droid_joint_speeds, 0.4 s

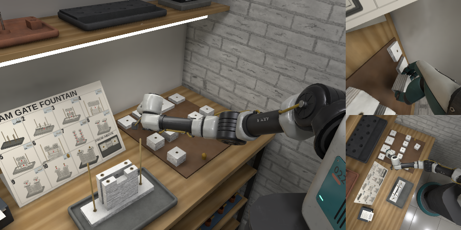R joints 18 44 54 -6 -62 29, 360 -740 866, -42 -37 -83, 66 -75 0, 49, tips 16 16 124, 21 79 125, 4 80 125, -13 79 121, -28 76 109. Torso joints 390. Base. Camera 379 262 1575, -9 -82 -56, -100 7 6

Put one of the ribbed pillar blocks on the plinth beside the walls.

[-0.04, 0.07, 0.15, 0.08, -0.12, -0.02, 0.65, 0.000, 0.000, 0.000, 0.000, 0.000, 0.000, 0.000, 0.000, 0.000, 0.000, 0.000, 0.000, 0.000, 0.000, 0.000, 0.000, 0.000, 0.000, 0.000]
